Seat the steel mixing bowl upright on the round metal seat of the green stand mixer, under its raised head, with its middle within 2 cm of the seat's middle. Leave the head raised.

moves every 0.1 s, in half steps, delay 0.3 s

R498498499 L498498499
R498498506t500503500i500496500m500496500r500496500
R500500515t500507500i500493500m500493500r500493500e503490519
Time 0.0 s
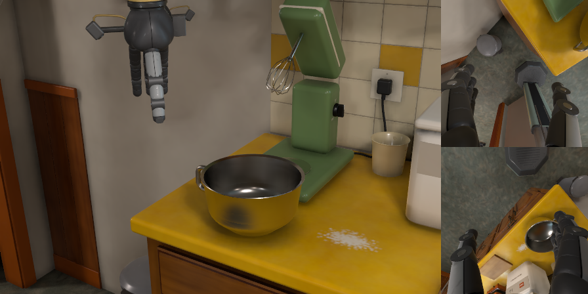C522 R471563470499600500479500598126t500425645i523574647m500574647r477574647e438483403 L459579595500600501521501402126t500576645i523426647m500426647r477426647e389489617

R502500515t500510500i500490500m500490500r500490500e501490519
Rt500511500i500490500m500490500r500490500
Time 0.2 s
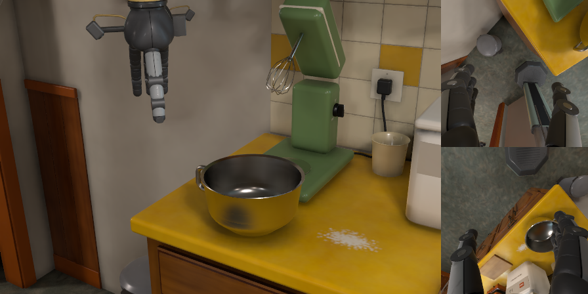C522 R471563470499600500479500598126t500425645i523574647m500574647r477574647e438483403 L459578595500600501521501402126t500576645i523426647m500426647r477426647e389489617

Rt500509499i500490499m500490499r500490499
R497498497t500507499i500490499m500490499r500490499
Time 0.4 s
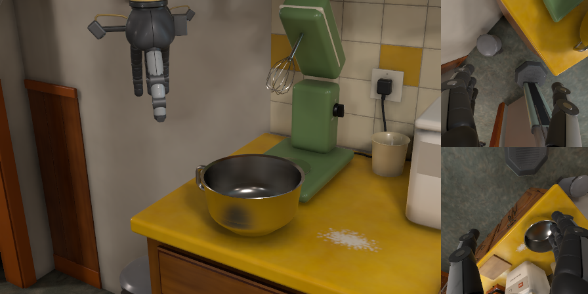C522 R471563472499600500479500598121t500429646i523568647m500568647r477568647e438482405 L459578595500600501521501402126t500576645i523426647m500426647r477426647e389489617

Rt500506500i500489500m500489500r500489500
Rt500506500i500489500m500489500r500489500 L497498497
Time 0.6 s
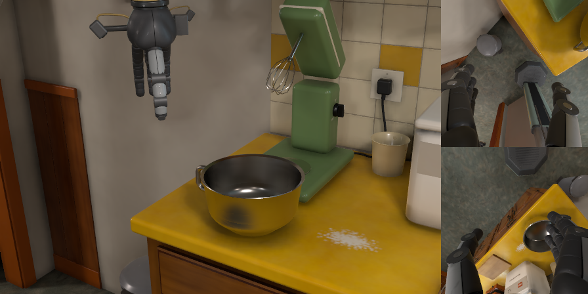C522 R472563473499600500479500598108t500436646i523561647m500561647r477561647e438482406 L459579595500600501521501402126t500576645i523426647m500426647r477426647e389489617

Rt500507500i500489500m500489500r500489500
R497498497t500509500i500488500m500488500r500488500
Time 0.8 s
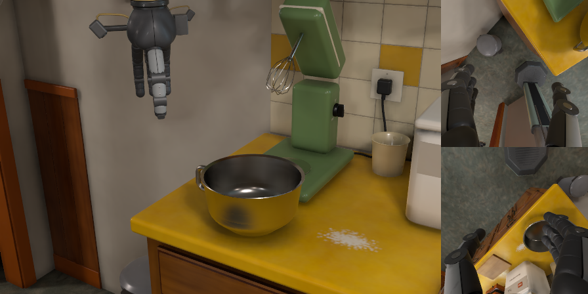C522 R471563473499600500479500598097t500440645i523555646m500555646r477555646e438482406 L459578595500600501521501402126t500576645i523426647m500426647r477426647e389489617

Rt500509500i500488500m500488500r500488500
R497498497t500510500i500488500m500488500r500488500
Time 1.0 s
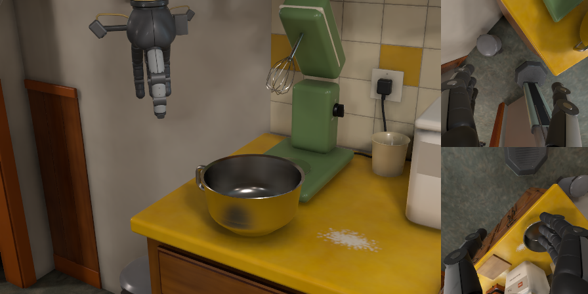C522 R471563472499600500479500598088t500443645i523548647m500548647r477548647e438482406 L459578595500600501521501402126t500576645i523426647m500426647r477426647e389489617

Rt500510500i500488500m500488500r500488500
Rt500510500i500495500m500495500r500495500
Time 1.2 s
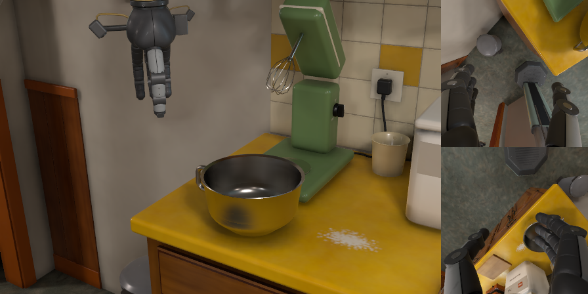C522 R471563472499600500479500598077t500447645i523542647m500542647r477542647e438482406 L459579595500600501521501402126t500576645i523426647m500426647r477426647e389489617

Rt500510500i500495500m500495500r500495500
Rt500510500
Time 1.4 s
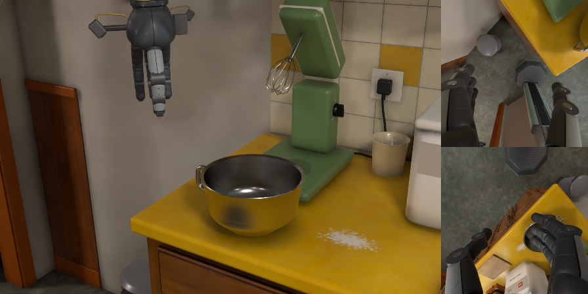C522 R471563472499600500479500598065t500452645i523535647m500535647r477535647e438482405 L459578595500600501521501402126t500576645i523426647m500426647r477426647e389489617

Rt500511500
Rt500504499i500497500m500497500r500497500
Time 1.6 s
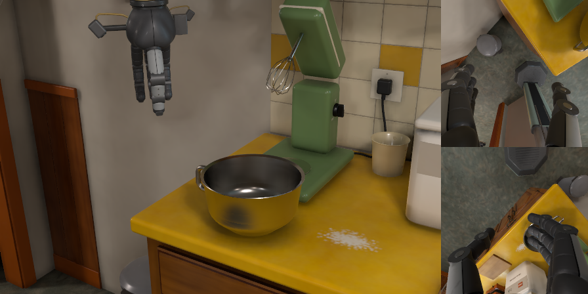C522 R471563472499600500479500598055t500458645i523531647m500531647r477531647e438482405 L459578595500600501521501402126t500576645i523426647m500426647r477426647e389489617

Rt500513497i500492499m500492499r500492499
Rt500503500i500499500m500499500r500499500
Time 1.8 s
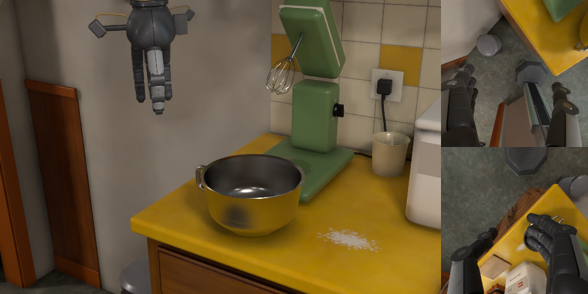C522 R471563472499600500479500598048t500463645i523529647m500529647r477529647e438482405 L459578595500600501521501402126t500576645i523426647m500426647r477426647e389489617

R499498498t500502500i500502500m500502500r500502500
R500496492501500498500
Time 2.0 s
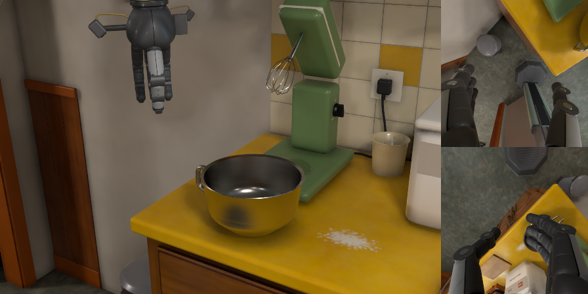C522 R471563472499600500479500598043t500467645i523527647m500527647r477527647e438482405 L459578595500600501521501402126t500576645i523426647m500426647r477426647e389489617

R507494481501500496500
R512490470502502494500
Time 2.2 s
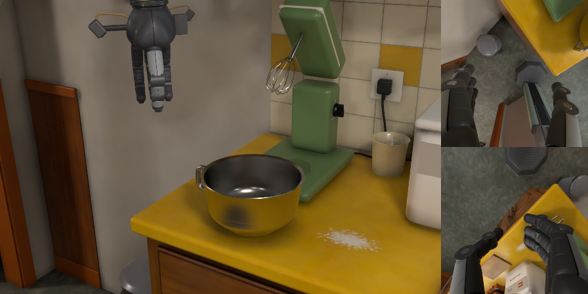C522 R471563472499600500479500598036t500471644i523525646m500525646r477525646e438482405 L459578595500600501521501402126t500576645i523426647m500426647r477426647e389489617

R519486460503502490500e478494475
R522482448501502488500e468490471
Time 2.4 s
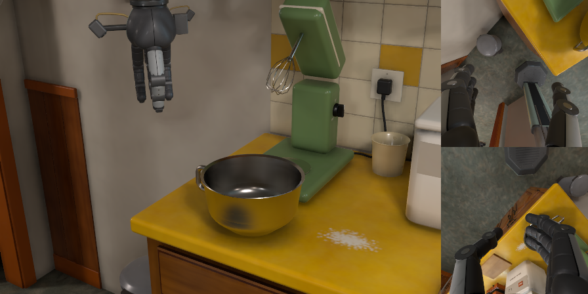C522 R472563471500600500479500598039t500471645i523527646m500527646r477527646e438482405 L459579595500600501521501402126t500576645i523426647m500426647r477426647e389489617

R525480438501502488500e464494463
R524478432502502486500e462500457
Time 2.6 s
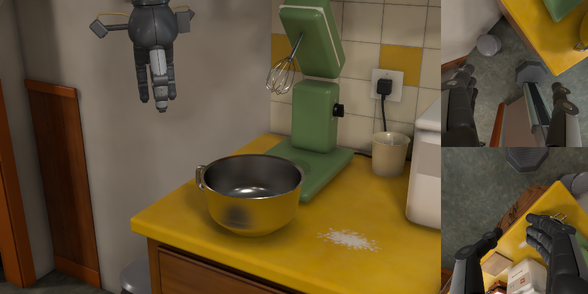C522 R474562468502600501480500598040t500470645i523528646m500528646r477528646e436482402 L459579595500600501521501402126t500576645i523426647m500426647r477426647e389489617

R527478422502504484500e456504449
R524480417504502485500e452508446
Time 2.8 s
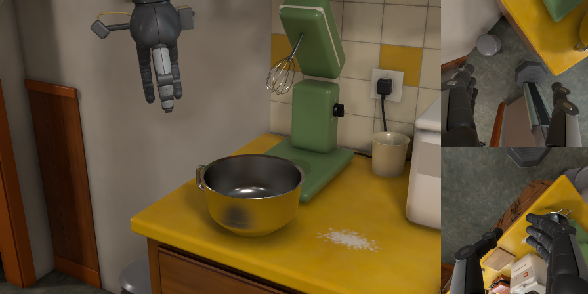C522 R477560462507600501480500598040t500470645i523528646m500528646r477528646e433481399 L459578595500600501521501402126t500576645i523426647m500426647r477426647e389489617

R520482410504502485500e448514440
R516486411504500485500e448520440
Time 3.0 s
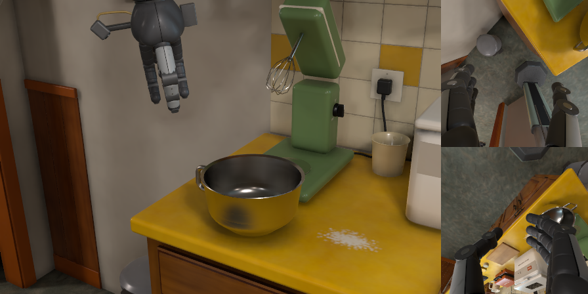C522 R480558455512599502481500598040t500470645i523528646m500528646r477528646e428481394 L459578595500600501521501402126t500576645i523426647m500426647r477426647e389489617

R511492412505500483500e446530440
R509500413507498483500e446540440
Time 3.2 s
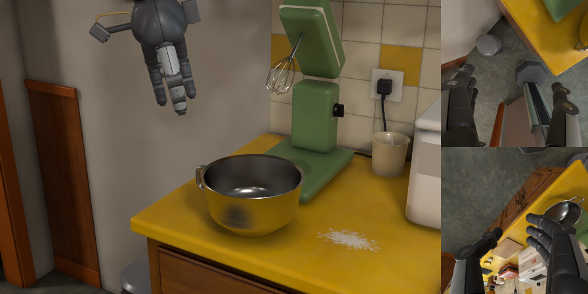C522 R483556445518598504482499598040t500470645i523528646m500528646r477528646e423482387 L459578595500600501521501402126t500576645i523426647m500426647r477426647e389489617

R504508422506496485500e451546443
R504516433506492485500e456554447
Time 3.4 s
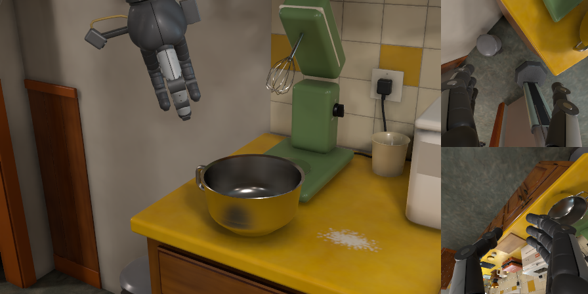C522 R485554436524597506482498598040t500470645i523528646m500528646r477528646e417484380 L459578595500600501521501402126t500576645i523426647m500426647r477426647e389489617

R502524445508490486500e462564448
R501530459508488486500e469570454
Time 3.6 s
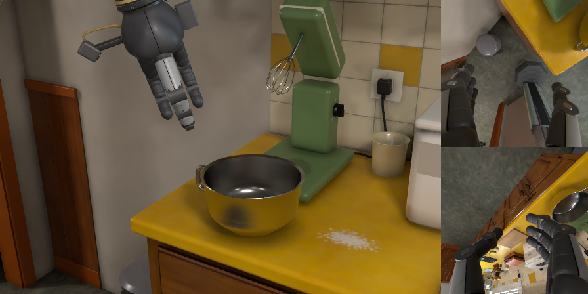C522 R486555427529595509481496598040t500470645i523528646m500528646r477528646e410489373 L459578595500600501521501402126t500576645i523426647m500426647r477426647e389489617

R501536473508486486500e478576459
R503538490507482488500e488574468
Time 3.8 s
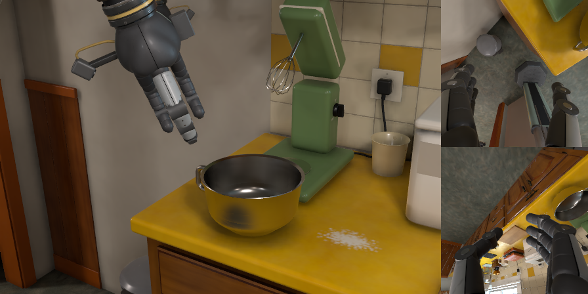C522 R487557420534593513477495597040t500470645i523528646m500528646r477528646e405495366 L459578594500600501521501402126t500576645i523426647m500426647r477426647e389489617

R505540505507478488500e498578475
R506540522506476487500e508580479
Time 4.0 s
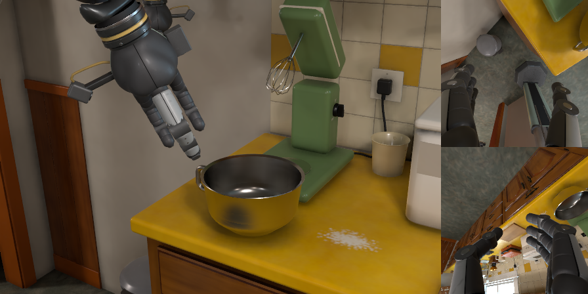C522 R487561416538591518472493596040t500470645i523528646m500528646r477528646e401503361 L459578594500600501521501402126t500576645i523426647m500426647r477426647e390489617

R509538538504474485500e518576488
R510534548504474485500e522570494
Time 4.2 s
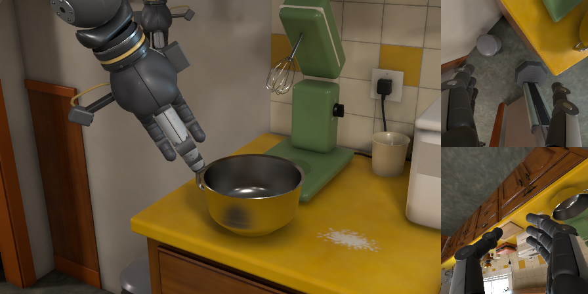C522 R488565415541588524464491593040t500470645i523528646m500528646r477528646e399512357 L459578594500600501521501402126t500576645i523426647m500426647r477426647e390489617

R507530558504472485500e529566500
R506522564502472484500e538560506
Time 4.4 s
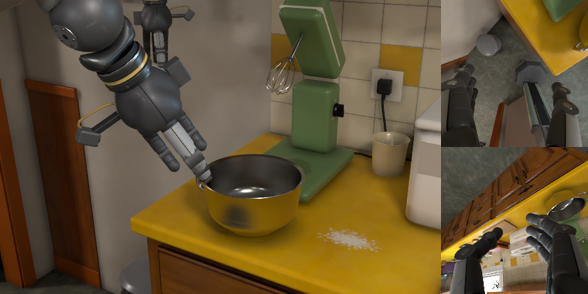C522 R490569418543585530455491589040t500470645i523528646m500528646r477528646e400522355 L459578594500600501521501402126t500576645i523426647m500426647r477426647e390489617

R507516568500472484500e541560509
R504514569500472485500e544552512
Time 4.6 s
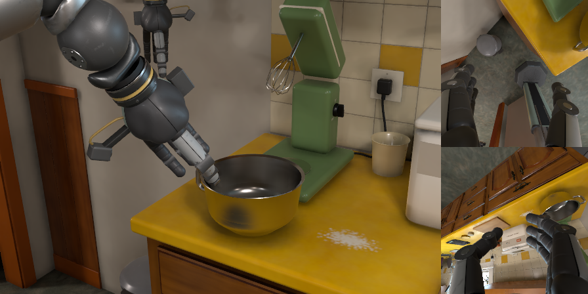C522 R491573424544582536446492584040t500470645i523528646m500528646r477528646e402529354 L459578594500600501521501402126t500576645i523426647m500426647r477426647e390489617

R504508569500474485500e546540514
R503502565498476485500e543534518
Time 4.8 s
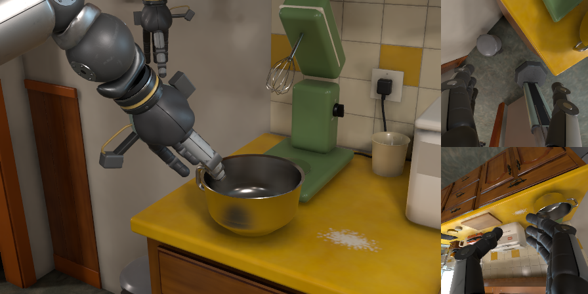C522 R492575431545579541437495577040t500470645i523528646m500528646r477528646e406535354 L459578594500600501521501402126t500576645i523426647m500426647r477426647e390489617

R498500560497478487500e542532520
R497500551499480489500e535524518
